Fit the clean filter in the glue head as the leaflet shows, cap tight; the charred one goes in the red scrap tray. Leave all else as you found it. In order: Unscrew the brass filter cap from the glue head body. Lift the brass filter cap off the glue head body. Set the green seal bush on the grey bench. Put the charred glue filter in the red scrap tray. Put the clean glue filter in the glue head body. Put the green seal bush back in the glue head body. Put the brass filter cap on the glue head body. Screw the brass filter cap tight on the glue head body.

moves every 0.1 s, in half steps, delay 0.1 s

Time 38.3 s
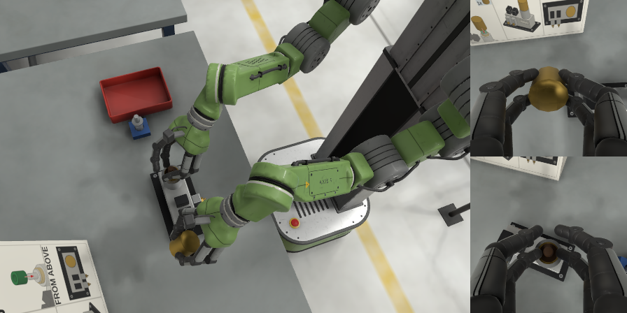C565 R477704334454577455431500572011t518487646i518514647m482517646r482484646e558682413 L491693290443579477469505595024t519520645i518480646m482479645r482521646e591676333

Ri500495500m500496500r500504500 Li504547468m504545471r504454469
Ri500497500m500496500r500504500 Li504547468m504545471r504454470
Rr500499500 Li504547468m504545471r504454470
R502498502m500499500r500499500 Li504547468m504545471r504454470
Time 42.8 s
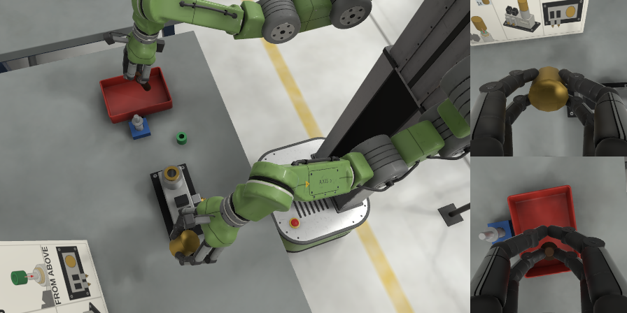C565 R447715407475597494477500597000t518494644i518505644m482512646r482488646e535670426 L490693290443579477469506595024t519520645i518480646m482479645r482521646e591676333

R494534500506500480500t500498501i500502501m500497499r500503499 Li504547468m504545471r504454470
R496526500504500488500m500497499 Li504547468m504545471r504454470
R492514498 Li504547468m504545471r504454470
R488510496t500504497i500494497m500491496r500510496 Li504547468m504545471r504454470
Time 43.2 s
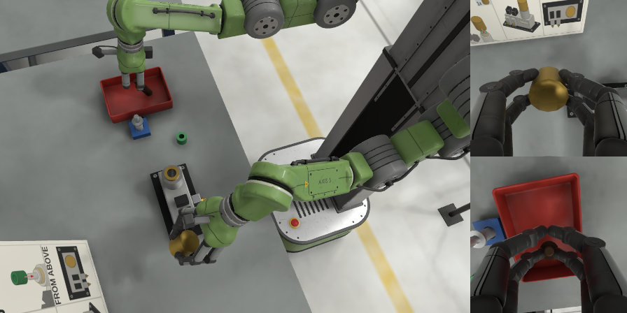C565 R445722407489599498477500597000t518491645i518507645m482513646r482488646e527666425 L491693290443579477469506595024t519520645i518480646m482479645r482521646e591676333

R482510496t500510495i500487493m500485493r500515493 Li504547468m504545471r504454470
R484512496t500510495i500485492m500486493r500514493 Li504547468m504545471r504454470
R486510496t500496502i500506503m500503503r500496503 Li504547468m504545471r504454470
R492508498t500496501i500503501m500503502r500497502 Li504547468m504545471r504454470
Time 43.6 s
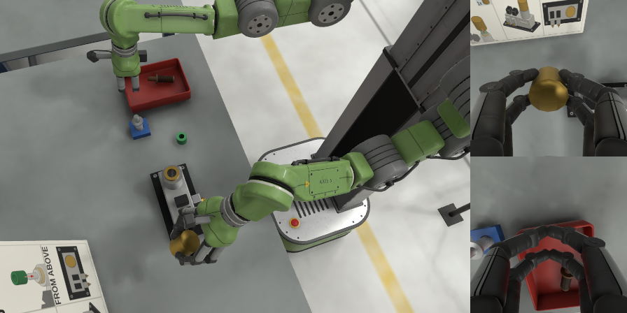C565 R441725406489599498477500597000t518494644i518505644m482506643r482495643e524665424 L491693290443579477469506595024t519520645i518480646m482479645r482521646e591676333

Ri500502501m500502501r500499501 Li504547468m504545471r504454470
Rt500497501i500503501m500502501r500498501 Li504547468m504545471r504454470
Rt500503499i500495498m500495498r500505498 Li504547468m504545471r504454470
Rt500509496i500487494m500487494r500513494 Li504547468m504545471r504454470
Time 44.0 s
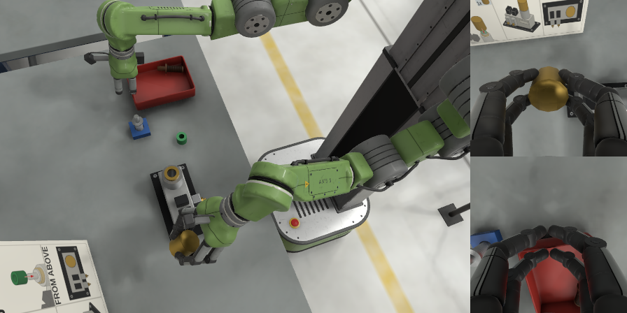C565 R440725405488599498477500597003t518489646i518509645m482509645r482492645e523665424 L491693290443579477469506595024t519520645i518480646m482479645r482521646e591676333

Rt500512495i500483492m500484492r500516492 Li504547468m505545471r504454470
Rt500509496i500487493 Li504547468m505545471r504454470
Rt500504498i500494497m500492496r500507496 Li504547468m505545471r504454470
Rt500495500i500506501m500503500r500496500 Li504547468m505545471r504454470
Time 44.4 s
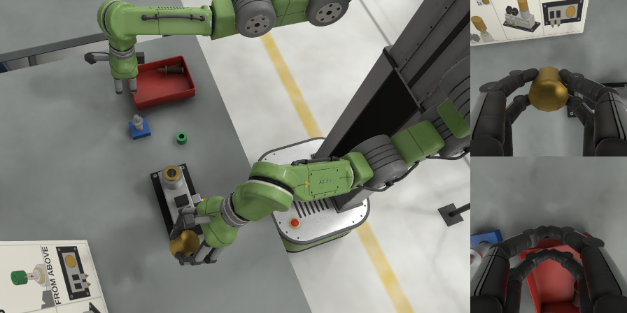C565 R440725405488599498477500597000t518493644i518504644m482506644r482495644e523665424 L491693290443579477469506595024t519520645i518480646m482479645r482521646e591676333

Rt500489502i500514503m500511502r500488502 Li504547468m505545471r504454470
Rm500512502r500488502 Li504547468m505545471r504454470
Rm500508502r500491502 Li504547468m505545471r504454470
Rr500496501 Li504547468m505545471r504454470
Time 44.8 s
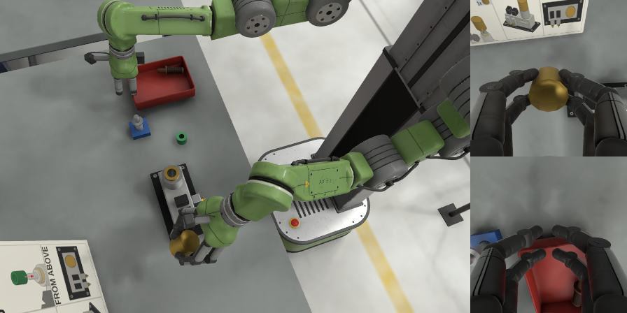C565 R440725405488599498477500597017t518483646i518516646m482516646r482484646e523665424 L491693290443579477469506595024t519520645i518480646m482479645r482521646e591676333

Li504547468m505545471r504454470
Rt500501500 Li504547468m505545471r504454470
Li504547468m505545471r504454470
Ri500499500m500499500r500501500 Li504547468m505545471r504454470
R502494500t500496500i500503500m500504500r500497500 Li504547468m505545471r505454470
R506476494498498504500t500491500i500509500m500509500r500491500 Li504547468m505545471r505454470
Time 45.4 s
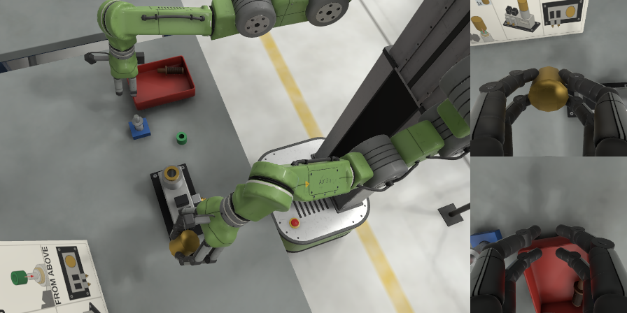C565 R440725405488599498477499597020t518482646i518518647m482518646r482482646e523665424 L491693290443579477469506595024t519520645i518480646m482479645r482521646e591676333

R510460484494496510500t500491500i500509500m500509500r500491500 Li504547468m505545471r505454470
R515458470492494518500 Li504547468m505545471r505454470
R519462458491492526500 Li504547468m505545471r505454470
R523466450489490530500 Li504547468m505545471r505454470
